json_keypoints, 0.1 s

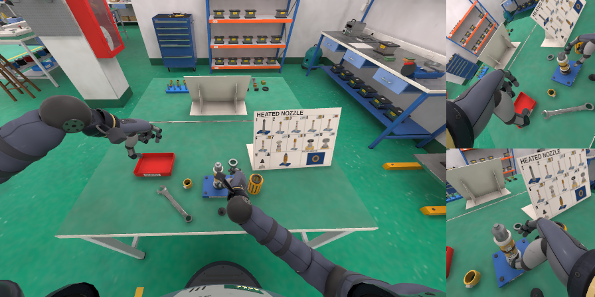R 472 -8 122, 48 52 -71, 73 -68 0, 64, tips 15 7 125, 24 86 125, 6 86 125, -10 40 66, -22 39 60. L 466 239 309, 0 0 -100, -87 49 0, 38, tips 15 -10 114, 15 -83 115, 7 -44 74, -10 -40 66, -21 -39 60. Base. Head 0 48. Camera 129 0 685, 67 0 -74, 0 -100 0
{"right": {"points": [414.0, -69.9, 206.7, 441.1, 20.8, 121.8, 502.7, -36.3, 122.1], "thumb": [14.6, 7.1, 124.5], "index": [23.5, 86.2, 125.3], "middle": [6.2, 86.2, 125.4], "ring": [-9.7, 39.9, 66.1], "little": [-21.7, 39.2, 59.8]}, "left": {"points": [465.8, 238.4, 428.6, 440.9, 252.9, 308.5, 491.5, 224.2, 308.6], "thumb": [14.9, -10.4, 114.2], "index": [14.9, -83.3, 115.0], "middle": [6.5, -43.7, 74.2], "ring": [-9.6, -40.1, 66.0], "little": [-21.0, -39.0, 59.7]}, "base": [0.0, 0.0, 0.000], "head": [0.001, 0.837]}

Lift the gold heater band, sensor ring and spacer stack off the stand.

{"right": {"points": [421.1, -61.7, 195.6, 452.6, 24.8, 110.7, 505.3, -24.0, 110.9], "thumb": [15.6, 18.1, 123.5], "index": [23.5, 81.2, 125.3], "middle": [6.2, 81.2, 124.4], "ring": [-9.7, 40.9, 64.1], "little": [-20.7, 39.2, 57.8]}, "left": {"points": [465.8, 238.4, 428.6, 440.8, 252.9, 308.5, 491.7, 224.2, 308.6], "thumb": [14.9, -10.3, 114.2], "index": [14.8, -83.2, 115.0], "middle": [6.6, -43.7, 74.3], "ring": [-9.7, -40.2, 65.2], "little": [-20.7, -39.0, 59.9]}}
